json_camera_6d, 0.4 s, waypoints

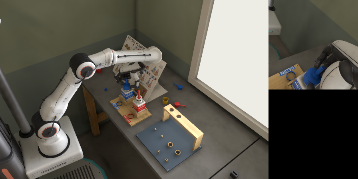R -49 -18 1472, -10 79 61, -91 -31 26, 29, tips 23 31 156, 23 101 158, 9 62 105, -14 57 94, -31 56 84. Base. Camera 1942, -1 -73 -68
{"arm": {"position": [-0.049, -0.018, 1.472], "rotation": [-0.399, 0.527, -0.751, -0.912, -0.314, 0.264], "gripper": 0.029, "thumb": [0.023, 0.031, 0.156], "index": [0.023, 0.101, 0.158], "middle": [0.009, 0.062, 0.105], "ring": [-0.014, 0.057, 0.094], "little": [-0.031, 0.056, 0.084]}, "base": [0.000, 0.000, 0.000]}

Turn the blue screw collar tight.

{"arm": {"position": [-0.049, -0.018, 1.472], "rotation": [-0.399, 0.525, -0.752, -0.912, -0.313, 0.266], "gripper": 0.025, "thumb": [0.024, 0.034, 0.155], "index": [0.024, 0.095, 0.156], "middle": [0.009, 0.062, 0.105], "ring": [-0.014, 0.057, 0.093], "little": [-0.030, 0.056, 0.084]}, "base": [0.000, 0.000, 0.000]}
